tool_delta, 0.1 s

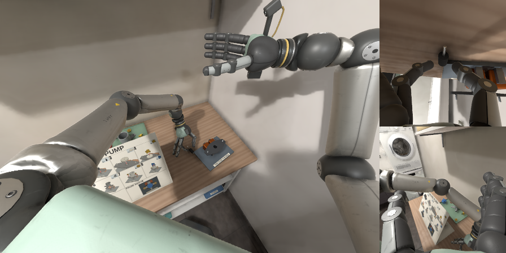R 50 139 345, -99 7 9, 9 2 100, 126, tips 0 -75 145, 23 74 147, 0 74 147, -23 74 147. L 1 708 443, 35 81 -47, 80 0 60, 31, tips 0 25 145, 23 -102 129, 0 -23 146, -23 -103 129. Base. Camera 742, 0 76 65, 100 0 0

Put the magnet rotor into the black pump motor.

R500500500500500500500 L508501511500500500501t500499500i500500500m500499500r500500500 B500500500
